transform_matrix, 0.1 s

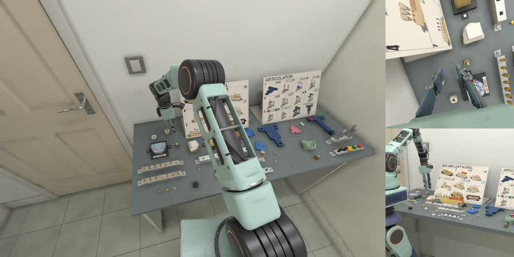R 593 226 86, 2 -14 -99, -98 -19 1, 39. Base. Camera -1 133 741, 67 -2 -74, -3 -100 0
matrix: 0.188 -0.982 0.020 0.593 -0.971 -0.189 -0.143 0.226 0.145 0.008 -0.989 0.086; gripper: 0.039
base: 0.000 0.000 0.000

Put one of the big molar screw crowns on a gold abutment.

matrix: 0.185 -0.982 0.032 0.616 -0.969 -0.188 -0.161 0.263 0.165 -0.001 -0.986 0.069
